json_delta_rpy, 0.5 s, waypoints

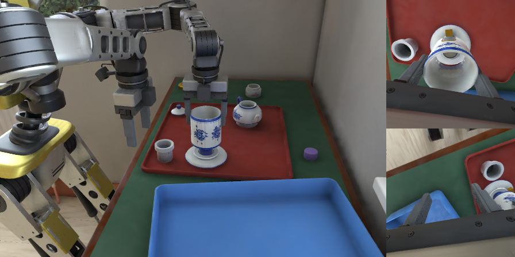R 320 -60 164, 0 0 -100, 0 100 0, 77. L 446 95 128, 0 0 -100, 99 10 0, 82. Base. Camera 629 -694 563, -23 84 -49, 97 25 -3

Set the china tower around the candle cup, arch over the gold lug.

{"right": {"position": {"x": -0.1, "y": -0.1, "z": 0.4}, "rotation": {"roll": 0.0, "pitch": 0.0, "yaw": -0.1}}, "left": {"position": {"x": -0.6, "y": 0.6, "z": -20.5}, "rotation": {"roll": 0.0, "pitch": 0.0, "yaw": 0.1}, "grip": 0.61}}
